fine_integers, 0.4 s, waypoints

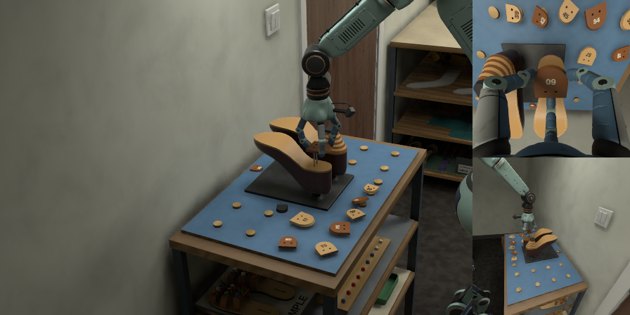R 451 139 190, -2 0 -100, 49 87 -1, 55, tips 0 -36 146, 30 18 146, -30 17 146. Base. Camera -188 1582 1001, 47 -75 -47, -86 -50 -7
45080,13875,18999,-7916,-30227,125,5458,0,-3603,14607,3036,1751,14605,-3034,1704,14582,0,0,0

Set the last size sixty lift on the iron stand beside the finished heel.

45077,13874,18430,-7920,-30228,123,4005,0,-2672,14352,1777,1004,14213,-1904,1063,14242,-1,40,9
